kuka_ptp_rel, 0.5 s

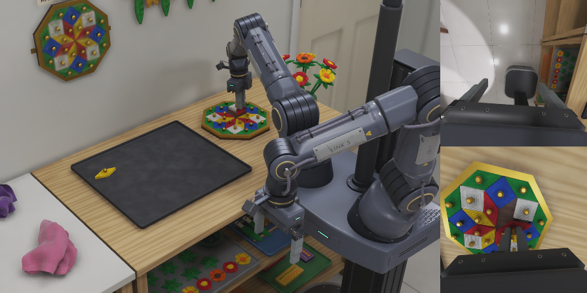R joints 107 47 -8 61 12 58 -49, -142 -708 54, -3 8 -100, -92 -38 0, 11. L joints -16 20 3 102 -22 66 29, 422 140 280, 0 0 -100, 0 -100 0, 110. Torso joints 531. Base. Camera 1109 868 1189, -49 -67 -55, -81 59 0

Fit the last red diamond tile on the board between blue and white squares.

R: PTP_REL {A1 0.36, A2 1.96, A3 0.17, A4 -1.16, A5 0.19, A6 -0.79, A7 -0.25}
R: GRIP(7.3)
